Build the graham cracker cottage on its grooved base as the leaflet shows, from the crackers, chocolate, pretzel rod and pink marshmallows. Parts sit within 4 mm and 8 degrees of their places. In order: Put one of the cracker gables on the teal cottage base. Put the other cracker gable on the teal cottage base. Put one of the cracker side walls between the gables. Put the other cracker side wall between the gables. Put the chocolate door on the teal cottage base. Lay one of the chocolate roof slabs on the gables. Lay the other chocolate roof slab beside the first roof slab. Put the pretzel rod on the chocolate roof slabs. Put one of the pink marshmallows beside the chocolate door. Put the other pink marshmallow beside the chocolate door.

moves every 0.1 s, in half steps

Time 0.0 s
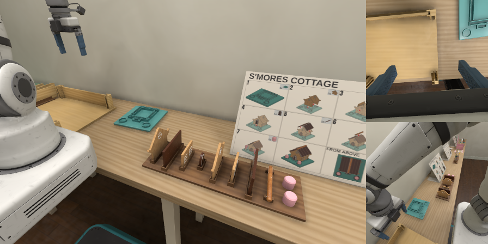C532 R386540447500600500592500461110e399440364

R500500500500500500460
R507500498500500500460
R516504494500500500460
R536506487500500500460
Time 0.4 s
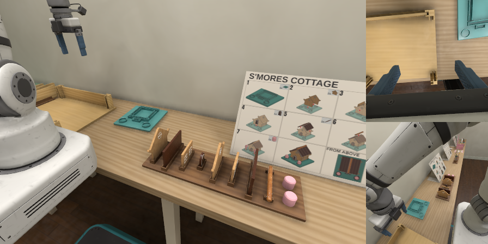C532 R388541446500600500592500461093e399440364

R557510479500500500460
R577514472500500500460
R593518466500500500460
R601520460500500500460
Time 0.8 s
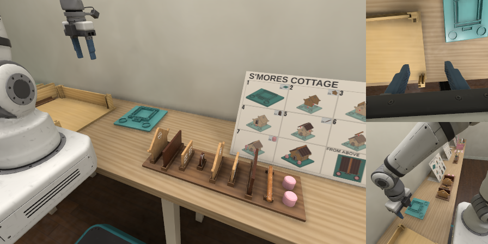C532 R405544440499600500592500461057e402439360

R602520456500500498460
R599520451500500498465
R598520449
R597520444
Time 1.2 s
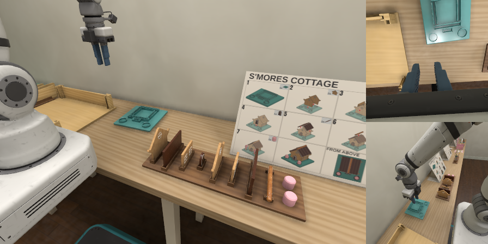C532 R425548430499600500592501461021e406438355

R595522442
R592522437
R591520434
R588520430
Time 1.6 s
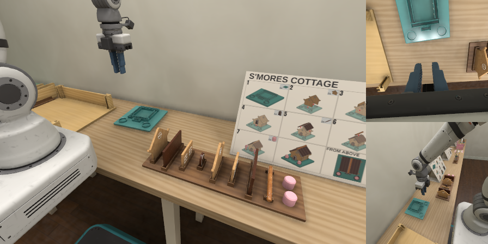C532 R443553417499600501592501461018e409437351

R584520429
R581522426499502498500
R580522421
R577522418
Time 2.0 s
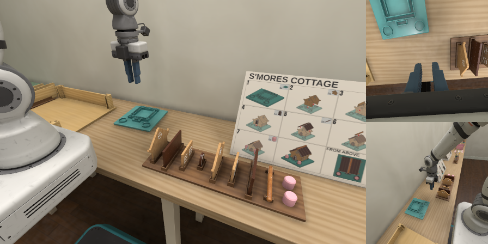C532 R459557401500600501592501460018e412437349

R573522415
R570522413
R566524412
R558526418
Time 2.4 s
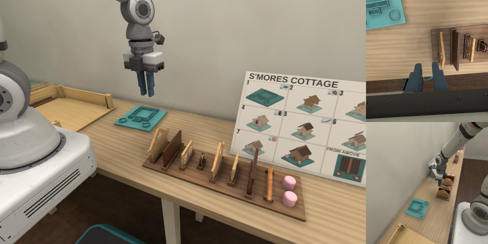C532 R473562384500600501592501460018e416437347

R549530430
R536532449
R523530467
R511522482
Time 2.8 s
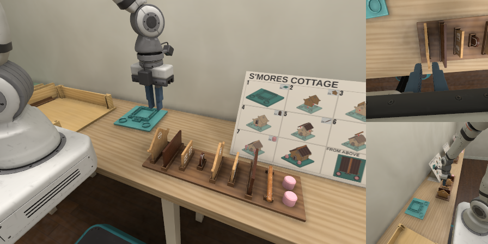C532 R479568374500600500592500460018e423439348

R504512493
R500506500
hold
hold
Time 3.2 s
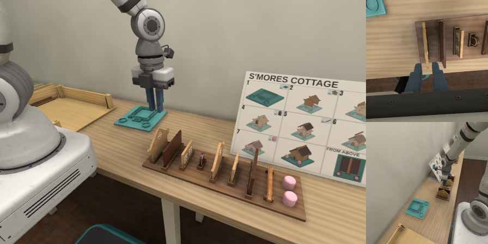C532 R479569374500600500592500460018e425439348

hold
R500510500
R501522502
R501542504500500502500
R499556504
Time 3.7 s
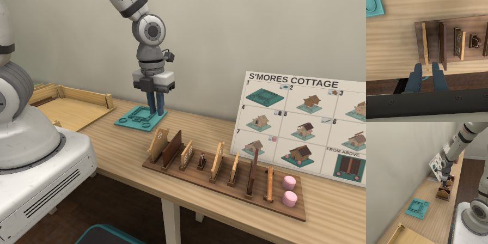C532 R479573374500600500592500460018e428440350

R500564502
R500564502502498500500
R500556500
R500546500500500500500
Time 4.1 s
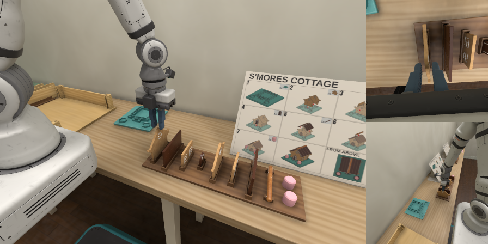C532 R479586375499600501592501461018e440445356

R500530500
R500516500
R500506500
hold
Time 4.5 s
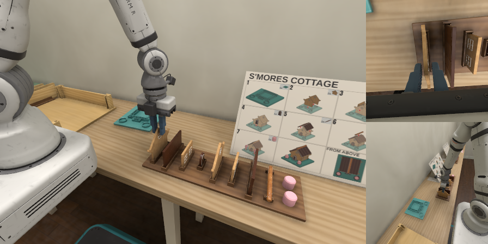C532 R479591375499600500592501460018e444447358

hold
R500498500500500500497
hold
hold
R500500500500500500497
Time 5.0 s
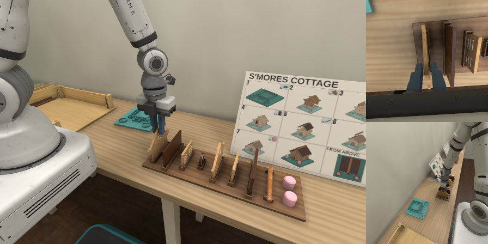C532 R479590375499600500592501460015e444447358

hold
R500500500500500500497
hold
R500500500500500500497
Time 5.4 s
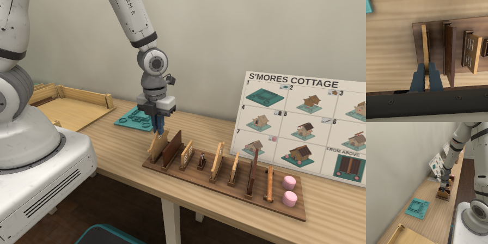C532 R479590375499600500592501460007e444447358

hold
hold
R500500500500500500507
hold
hold
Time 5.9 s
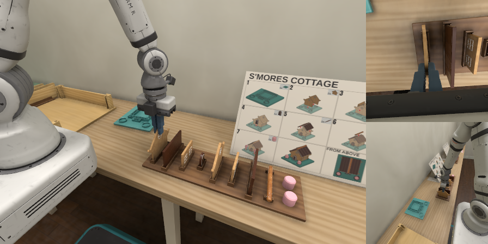C532 R479590375499600500592501460005e444447358

hold
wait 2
R500494500
R500484500
R498464501
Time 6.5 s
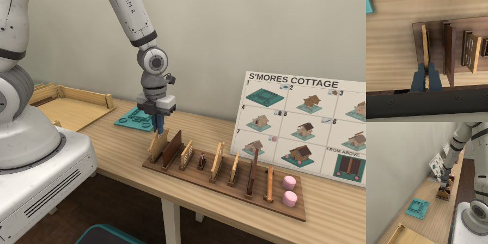C532 R479589375499600500592501460005e443447357

R497448503500496500500
R494442515500490500500
R493446529500484500500
R488462548500474500500
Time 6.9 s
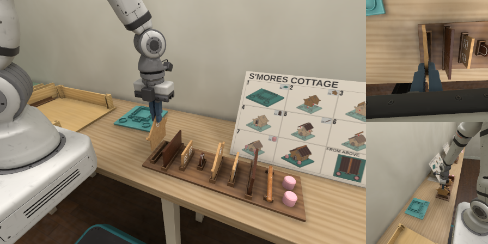C532 R478579378499600500594501466005e433442354

R482478562500466500500
R478490569500462500500
R480496571502460500500
R480498571502460500500
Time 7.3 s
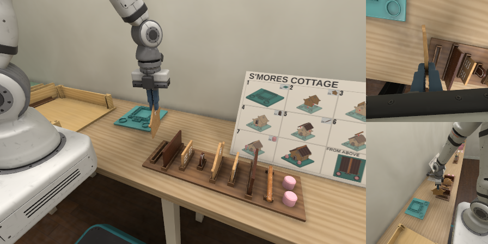C532 R474575391500600500600500491005e430442358

R479498573502460500500
R477496573500458500500
R477496573500458500500
R477498573502458500500
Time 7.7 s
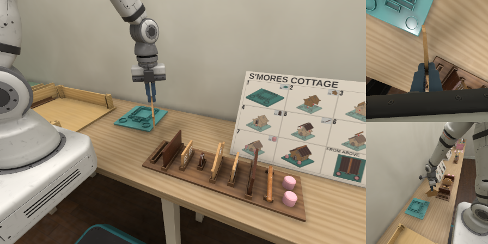C532 R470575406500600499598500520005e429443365

R479498573502460500500
R480498571500460500500
R480496571500460500500
R477496573502460500500
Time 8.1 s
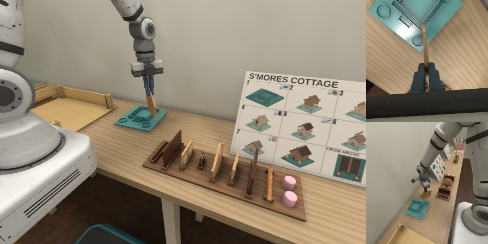C532 R466575421500600499588500547005e429446372

R477496573502460500500
R477498573500458500500
R479498573500458500500
R479498573502460500500
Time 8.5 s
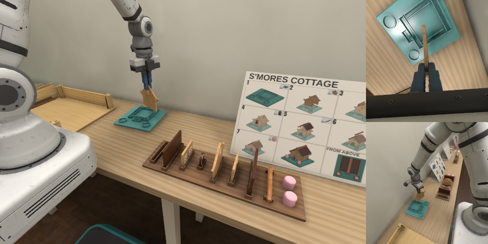C532 R462574435500600499571501571005e428449380

R480496571502460500500
R478496571500460500500
R478498569500460500500
R482506562500466500500
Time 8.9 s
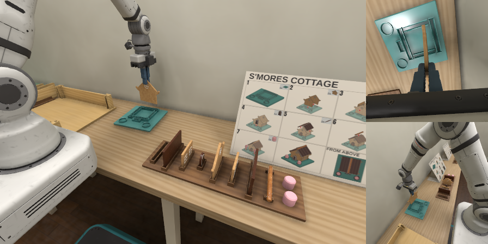C532 R457574450500600499548501588005e427453388

R485514550502472500500
R489520534502480500500
R493520519502488500500
R498514508
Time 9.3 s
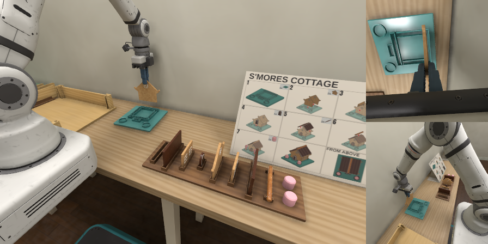C532 R455577458500600500534500594005e427457394

R500508502
hold
hold
hold
R500504500
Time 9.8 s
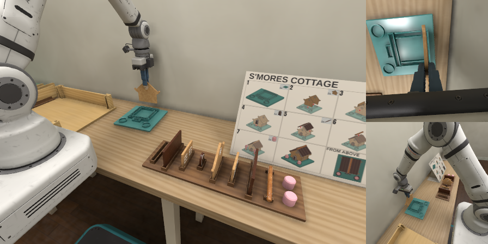C532 R455578458500600500534500594005e427457394

R500512500498500500500
R500524500
R500534500
R500536500
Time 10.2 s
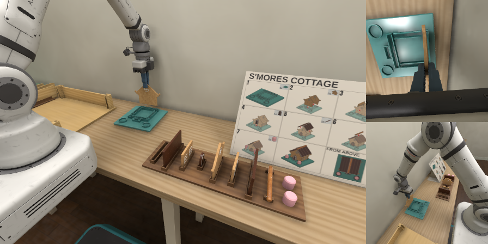C532 R455583458500600499534501594005e428459397

R500534500
R500526500
R500520498
R500512500
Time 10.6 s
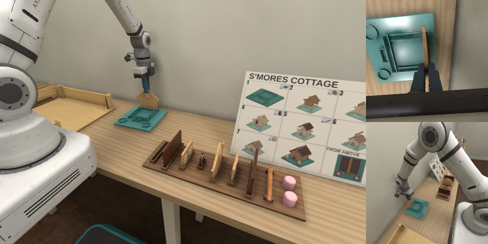C532 R455589458500600499534501594005e429462399

R500508500
R500504500
hold
hold
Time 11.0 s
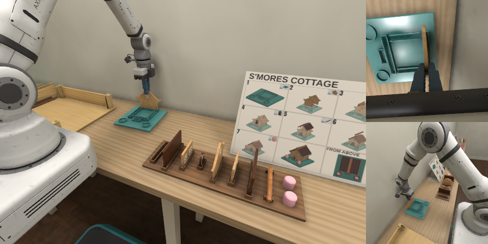C532 R455590458500600500534500594005e430462400

R500500500500500500510
hold
hold
hold
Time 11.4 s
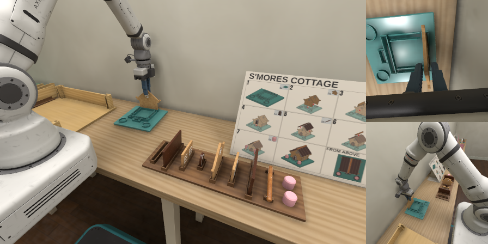C532 R455590458500600499534501594015e430463400

hold
hold
hold
hold
hold
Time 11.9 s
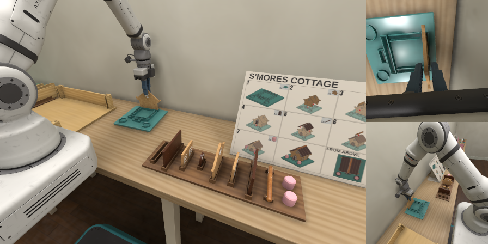C532 R455590458500600499534501594015e430463400

R500490500
R500478498
R501458496500502500500
R504446491500504500500
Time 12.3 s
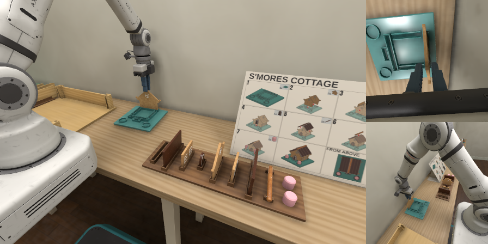C532 R455584458500600499535501594015e429460398

R516442477500510500500
R529450460500518500500
R542468439500526500500
R552484425500534500500
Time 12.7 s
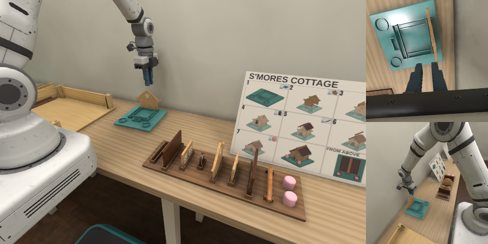C532 R462576448500600500547500588015e429454389

R559494416498538500500
R562496412498540500500
R562498411500540500500
R562498411500540500500
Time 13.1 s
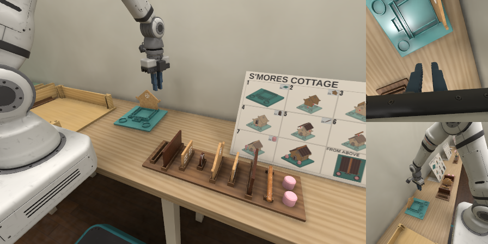C532 R474575431499600500570500571015e433450379

R563498409500540500500
R562498411498540500500
R562498411498540500500
R564498411498540500500
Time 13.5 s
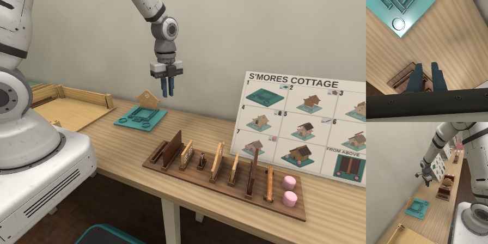C532 R487575412499600500587501549015e438448371

R564498411499540498500
R562498411499540498500
R562498411500540500500
R562498411500542500500
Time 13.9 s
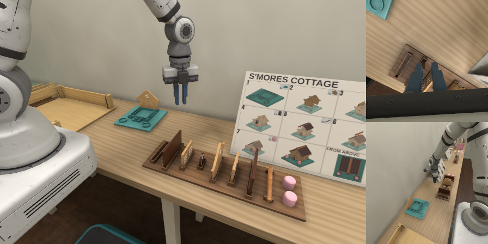C532 R499574394499600500598501522015e443448362

R564500411498542500500
R562500412498540500500
R563498413500540500500
R562498411500540500500
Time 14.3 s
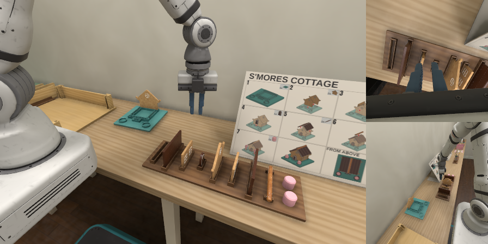C532 R512574376499600501600501493015e449449355

R562498411498540500500
R562500412499538498500
R555506423499534498500
R545514435498530500500
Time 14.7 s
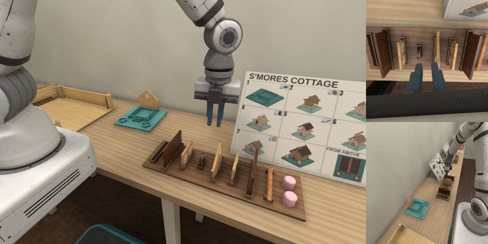C532 R523575359500600500595500468015e455452348

R532520456498520500500
R519520474500512500500
R507514487
R503508497
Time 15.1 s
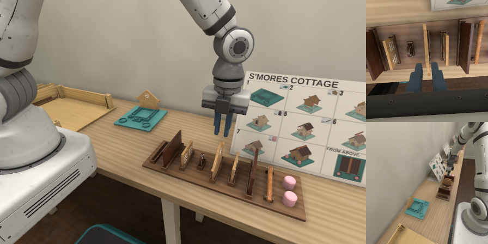C532 R527578354499600501592501461015e460455345

R502504500
hold
hold
R498508500
R498518500500502500500
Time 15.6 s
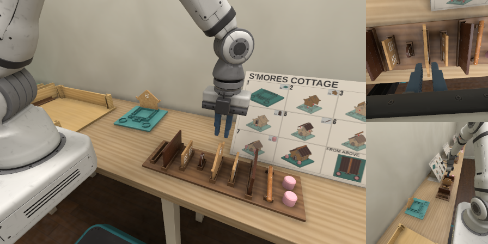C532 R527579354500600500592500461015e461455345

R498534500
R498544500
R498548500
R500540500
